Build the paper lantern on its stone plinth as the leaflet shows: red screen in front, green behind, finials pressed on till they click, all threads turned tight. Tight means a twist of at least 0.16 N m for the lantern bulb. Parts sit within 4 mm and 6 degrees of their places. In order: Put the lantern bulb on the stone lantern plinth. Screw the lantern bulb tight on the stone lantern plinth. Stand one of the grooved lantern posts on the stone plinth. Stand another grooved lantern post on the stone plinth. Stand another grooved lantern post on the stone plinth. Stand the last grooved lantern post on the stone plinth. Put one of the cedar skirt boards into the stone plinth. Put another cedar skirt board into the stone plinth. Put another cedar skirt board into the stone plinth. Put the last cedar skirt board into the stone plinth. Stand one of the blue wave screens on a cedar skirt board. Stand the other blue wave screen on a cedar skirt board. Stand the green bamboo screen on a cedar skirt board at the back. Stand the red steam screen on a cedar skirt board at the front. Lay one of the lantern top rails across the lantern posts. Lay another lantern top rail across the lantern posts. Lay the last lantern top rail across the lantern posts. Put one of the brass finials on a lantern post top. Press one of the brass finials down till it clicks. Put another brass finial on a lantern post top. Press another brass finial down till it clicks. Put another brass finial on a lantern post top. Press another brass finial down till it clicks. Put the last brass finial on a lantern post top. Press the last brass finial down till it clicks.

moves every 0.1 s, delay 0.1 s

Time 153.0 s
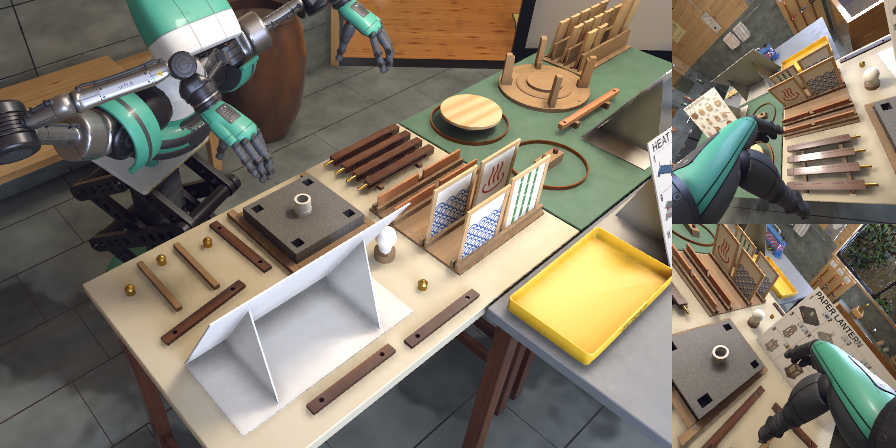C543 R454687498500600500590500456096t515488623i521606624m504606625r487607622l472604602e354654475 L514674581500600500410501544096t515512623i521394624m504394625r487393622l472396602e484668666

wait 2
Li501500500r500511501l500502501
Li502500500m501500500r500542494l502524507
Li502500500m502500500r502564467l506554496
Lr503552448l507562468
Lr502524453l504538454
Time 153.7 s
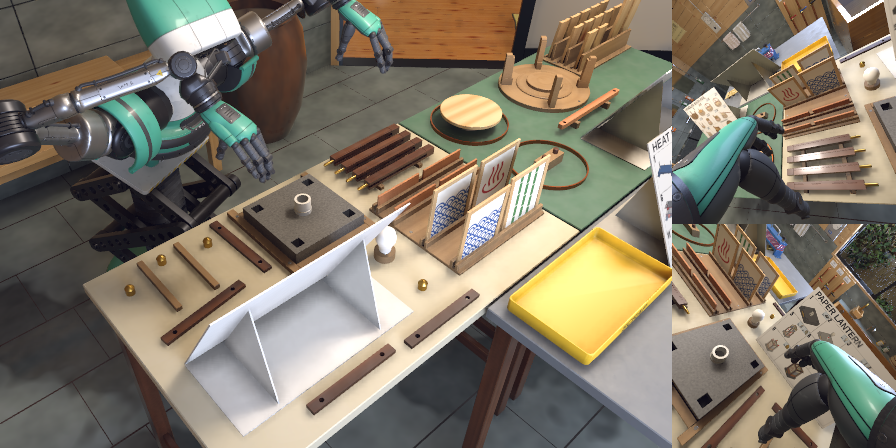C543 R454687498500600500590500456096t515488623i521606624m504606625r487607622l472604602e354654475 L514674581500600500410501544096t515512623i523395624m505394625r488436614l474422609e484668666

Li501500500l502512463
Ll500499483
Lr500500498
Lr500500499
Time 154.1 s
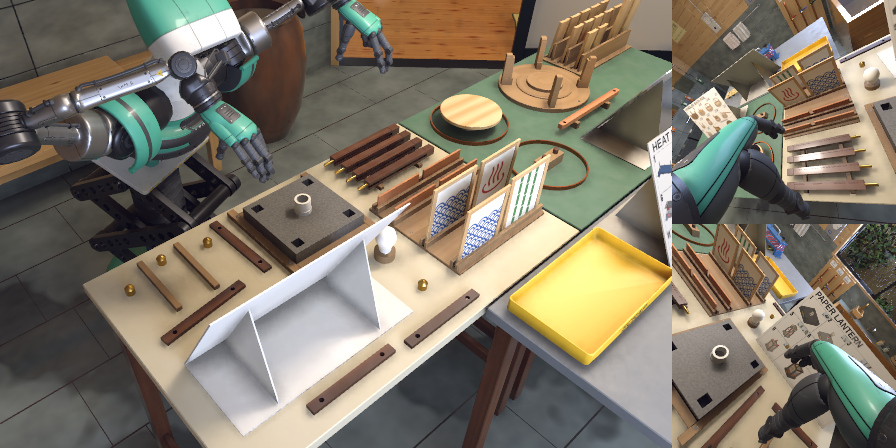C543 R454687498500600500590500456096t515488623i521606624m504606625r487607622l472604602e354654475 L514674581500600500410501544096t515512623i524395624m506394625r490460568l478461562e484668666

Ri501500500r500489501l500498501
Ri502500500m501500500r500458494l502476507 Ll501500499
Rm502500500r502436467l506446496
Rm502500500r503448447l507438468
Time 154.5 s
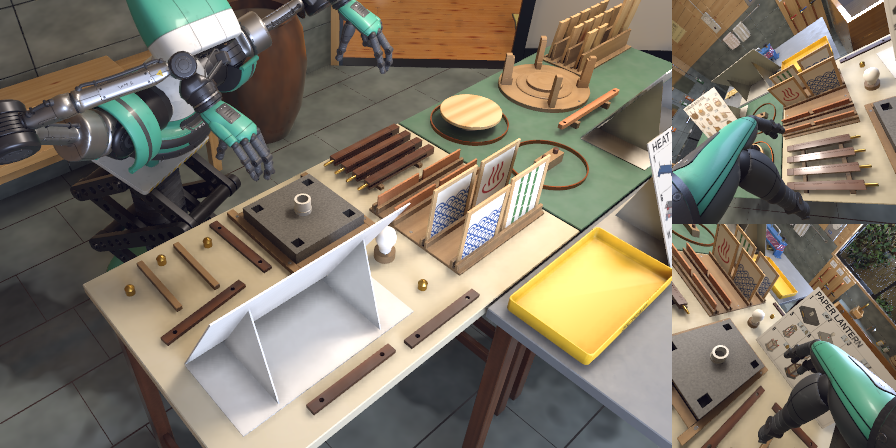C543 R454687498500600500590500456096t515488623i522605624m504606625r487578620l473590608e354654475 L514674581500600500410501544096t515512623i524395624m506394625r490460567l479461560e484668666

Ri501500500r502476456l504462454
Rl502488462
Rl500500484
Rr500501495l501500494
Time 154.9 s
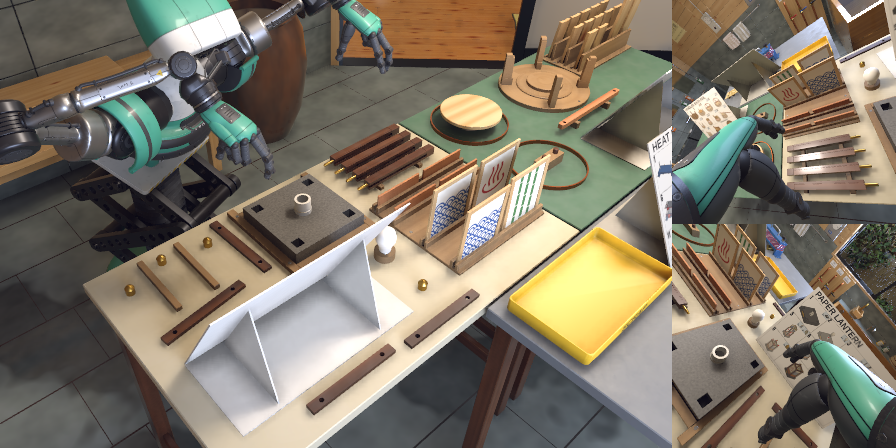C543 R454687498500600500590500456096t515488623i524605624m506606625r490540571l478539563e354654475 L514674581500600500410501544096t515512623i524395624m506394625r490460567l479461560e484668666

Rr500500498
Rr500500498
R500501500r500500498e499495500 L500501500e499497502
Rr500500498e499492500 Le497494503
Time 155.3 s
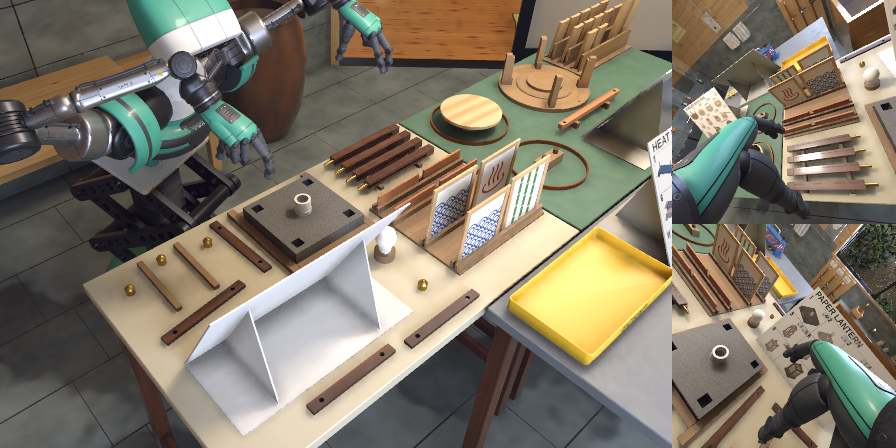C543 R454687498499600500590501456096t515488623i524605624m506606625r490540567l479539559e354654475 L514674581500600500410500544096t515512623i524395624m506394625r490460567l479461560e484668666

Re498489500 Le496492504
Re498489500 Le496493504
Re498487501 Le496490505
Re498485501 Le495489505
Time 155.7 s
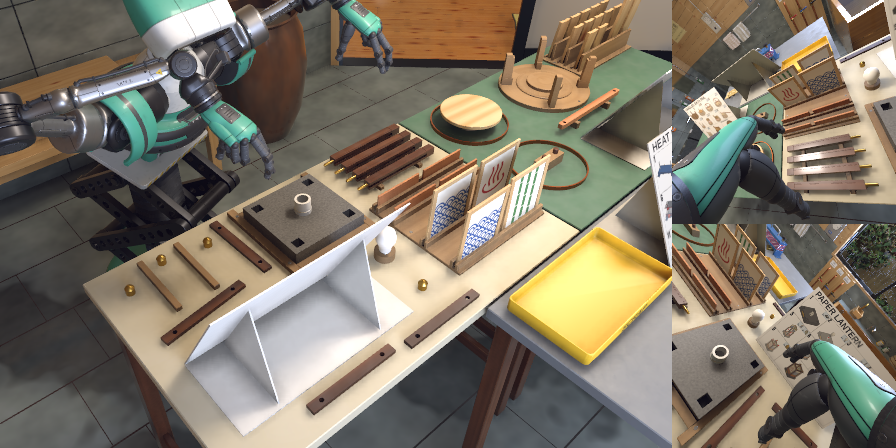C543 R454687498499600500590501456096t515488623i524605624m506606625r490540566l479539559e353650475 L514674581500600500410501544096t515512623i524395624m506394625r490460567l479461560e483665668

R500501500e498482501 L500501500e494487506
R500501500e498480502 Le494486506
Re499478502 Le494485506
Re499477502 Le494484506
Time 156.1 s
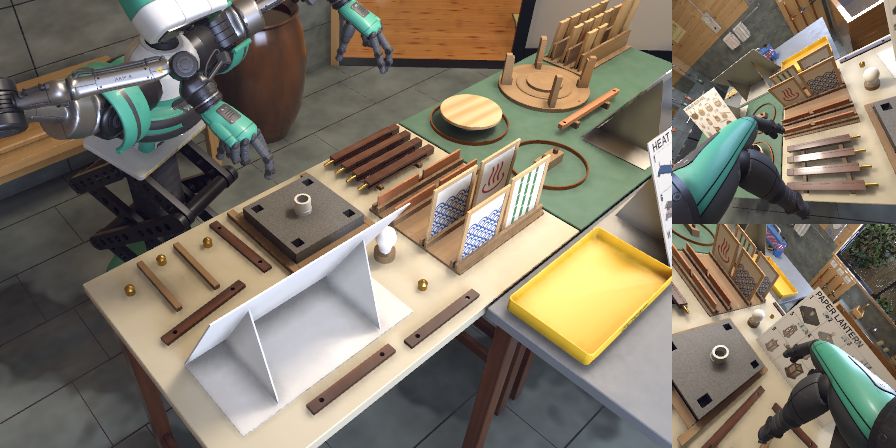C543 R454687498500600500590501456096t515488623i524605624m506606625r490540566l479539559e352643476 L514674581500600500410500544096t515512623i524395624m506394625r490460567l479461560e481660670

Re500475502 Le493482506
Re501474502 Le493482506
Re501473502 Le493481506
Re502473503 Le493481505
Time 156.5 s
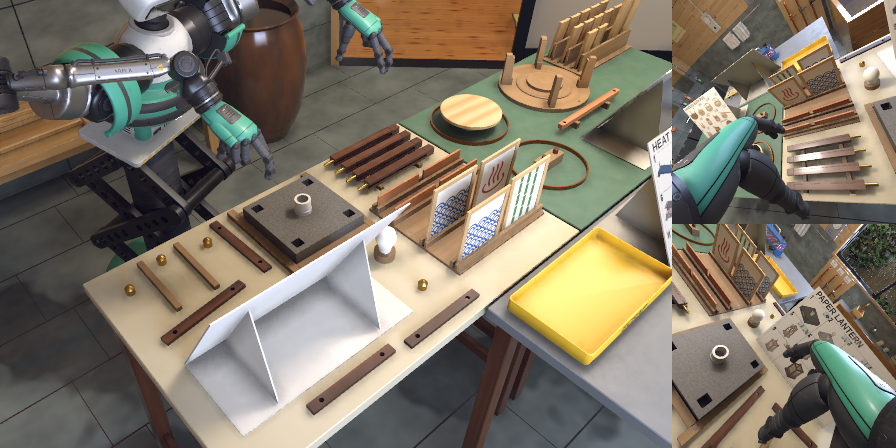C543 R454687498499600500590501456096t515488623i524605624m506606625r490540566l479539559e352632477 L514674581500600500410500544096t515512623i524395624m506394625r490460567l479461560e478652672

Re503474503 Le494483504
Re504475502 Le495484504
Re505475502 Le494482504
Re506475502 L499500500e495482503
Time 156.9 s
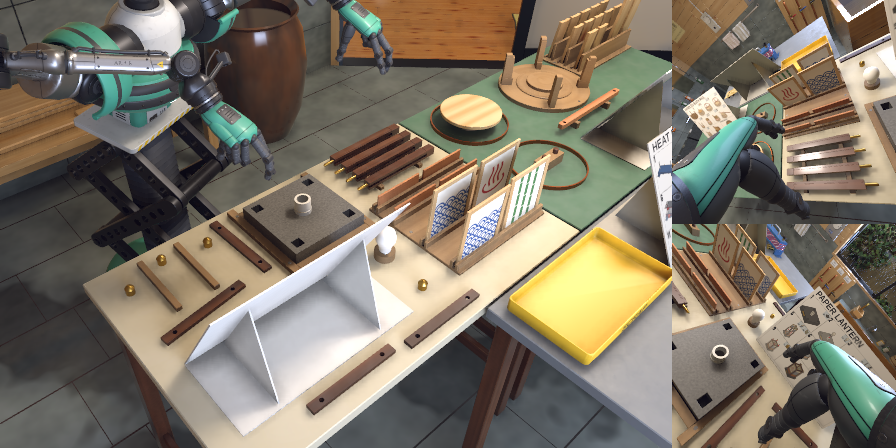C543 R454687498499600500590501456096t515488623i524605624m506606625r490540566l479539559e353621478 L514674581500600500410500544096t515512623i524395624m506394625r490460567l479461560e475645674

R500500500e507476502 Le495482503
Re507477502 Le495482502
R500499499e507479501 Le496484502
Re508479501 Le496484501
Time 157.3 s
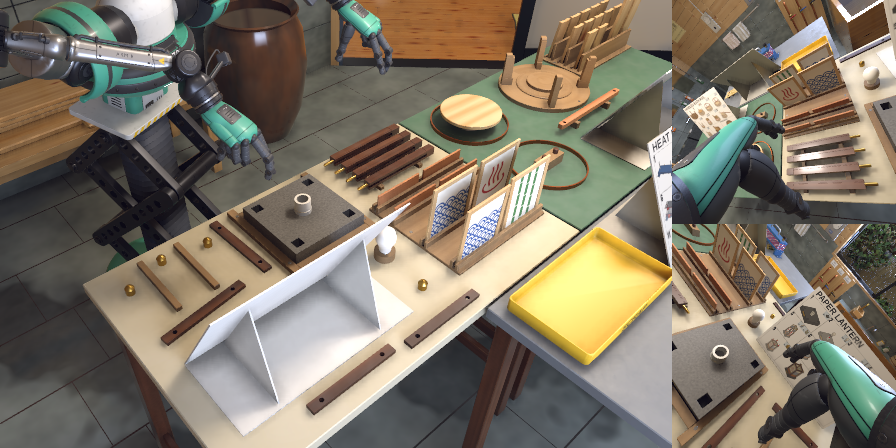C543 R454688498499600500590501456096t515488623i524605624m506606625r490540566l479539559e356611479 L514674581500600500410500544096t515512623i524395624m506394625r490460567l479461560e473637675

Re509479501 L500499500e496482501
Re510480500 Le496482501
Re510481500 Le497482501
R500499500e510483500 L500499501e497483500
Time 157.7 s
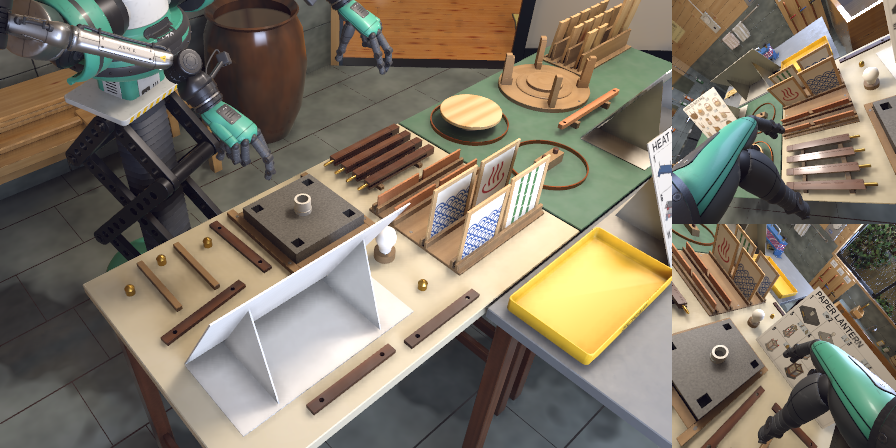C543 R454687498499600500590501456096t515488623i524605624m506606625r490540566l479539559e360602479 L514674581500600500410500544096t515512623i524395624m506394625r490460567l479461560e472630675

Re508487500 Le498486500
Re506491499 Le498489500
Re505493499 Le499491499
R501498500
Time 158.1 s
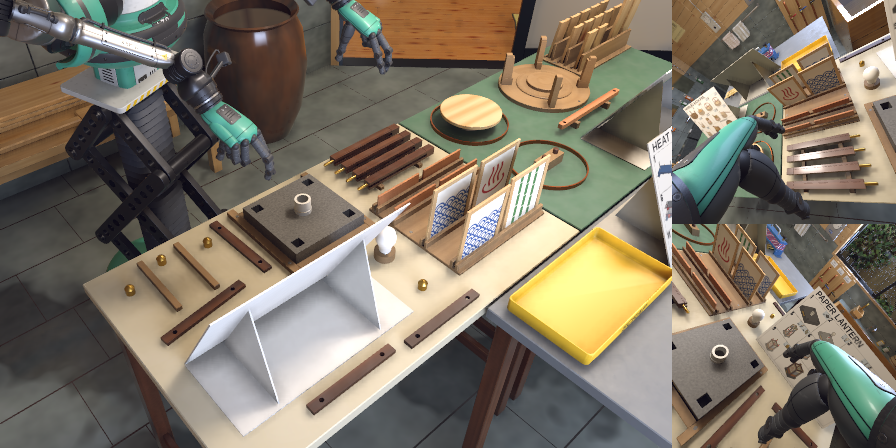C543 R453687498499600500590501456096t515488623i524605624m506606625r490540566l479539559e363596479 L514674581500600500410500544096t515512623i524395624m506394625r490460567l479461560e471624676

Re503495500 Le499494500
hold
R500497500e501495500 L500497500e499494500
hold
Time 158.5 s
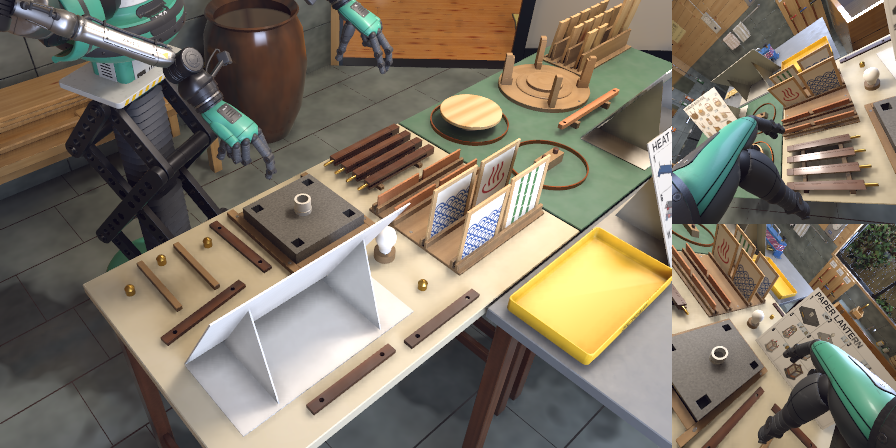C543 R454687498500600500590501456096t515488623i524605624m506606625r490540566l479539559e365594479 L514674581500600500410500544096t515512623i524395624m506394625r490460567l479461560e471621675

hold
hold
hold
hold
B503502496
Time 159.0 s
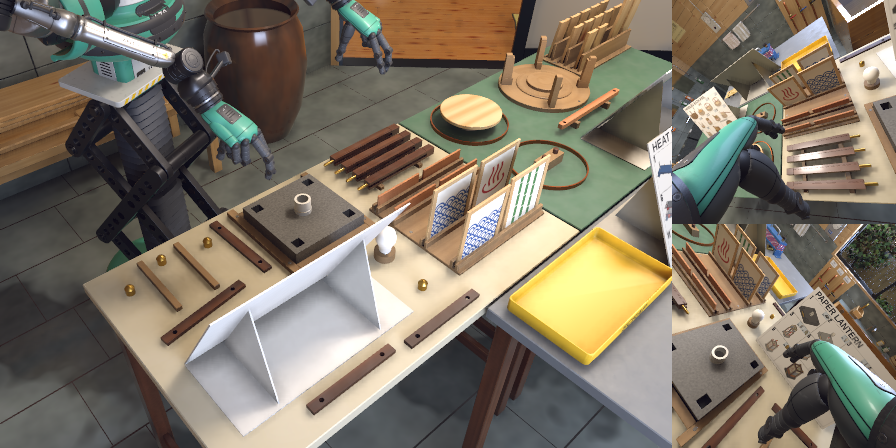C543 R454687498499600500590501456096t515488623i524605624m506606625r490540566l479539559e365593479 L514674581500600500410500544096t515512623i524395624m506394625r490460567l479461560e471620675

B508505487
B516510476
B524514465
B531518456
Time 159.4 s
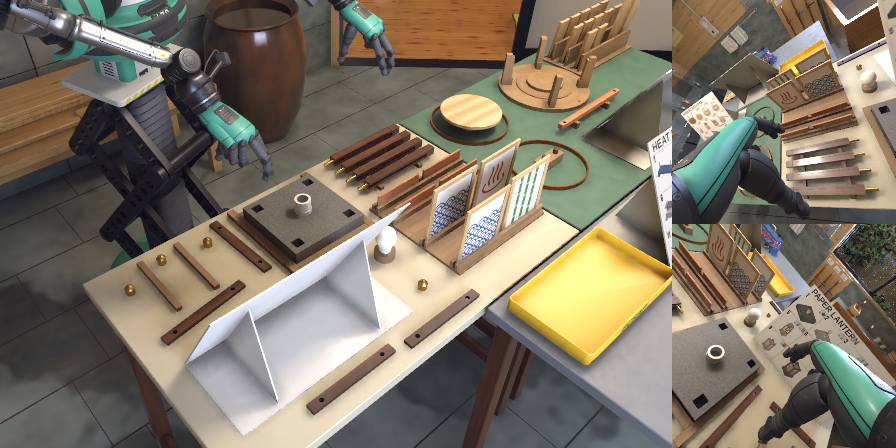C543 R453687496500600500588500452096t515488623i524605624m506606625r490540566l479539559e365593480 L516673576501600499412501548096t515512623i524395624m506394625r490460567l479461560e477620672

B536520450
B538522446
B539522443
B538522444
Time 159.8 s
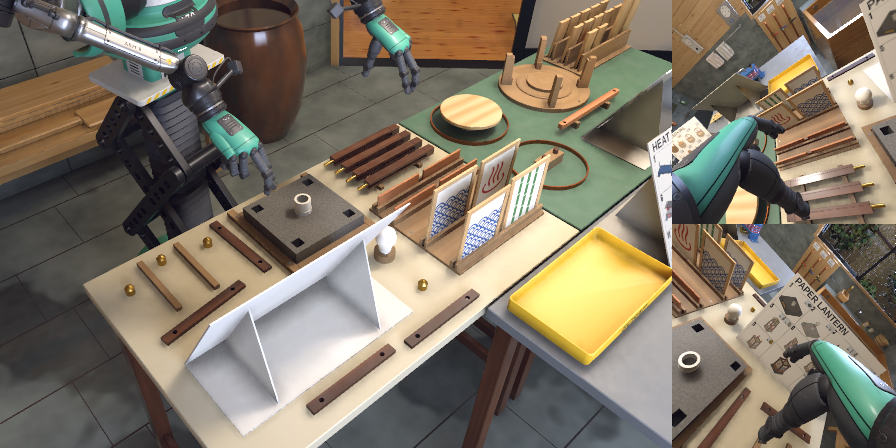C543 R456687486500600500580501441096t515488623i524605624m506606625r490540566l479539559e365593483 L530674557500600499420500559096t515512623i524395624m506394625r490460567l479461560e504620658

B536520448
B532518454
B526515462
B519511472
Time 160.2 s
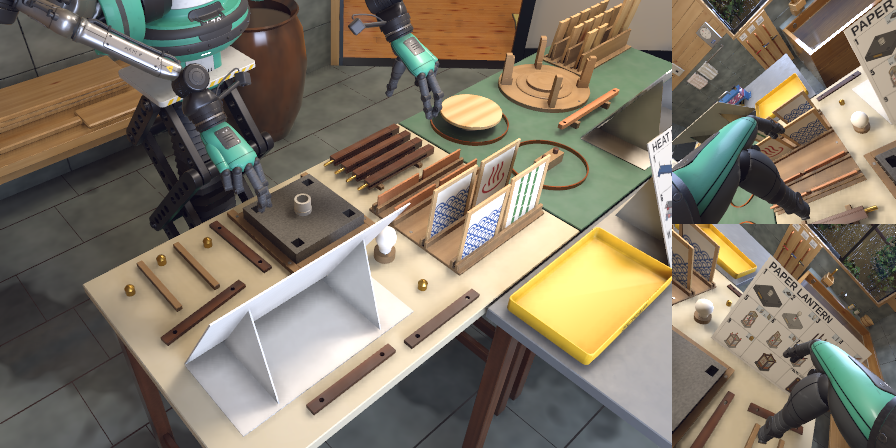C543 R456687476499600501570501429096t515488623i524605624m506606625r490540566l479539559e366593486 L540674534500600500430500571096t515512623i524395624m506394625r490460567l479461560e529620638

B511506484
hold
hold
hold
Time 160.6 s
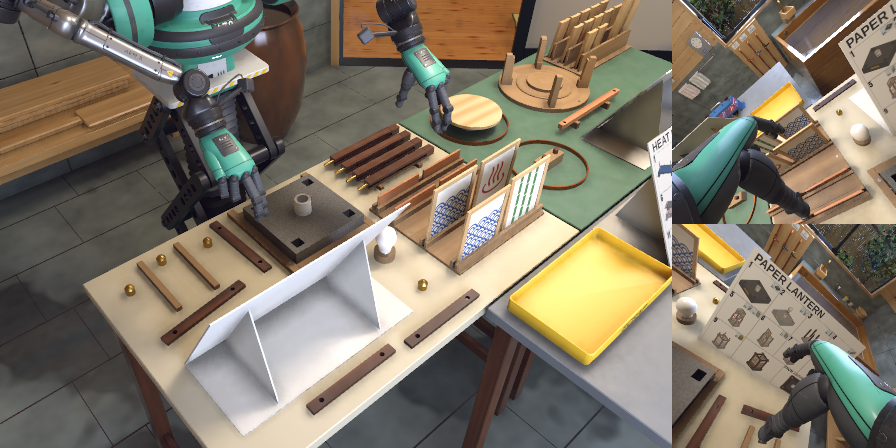C543 R455687471500600501566501425096t515488623i524605624m506606625r490540566l479539559e366593487 L543674525500600500434500575096t515512623i524395624m506394625r490460567l479461560e537620630

hold
hold
L499508493t500498500i500504501m500502500
L494515487t500493501i500510501m500507500
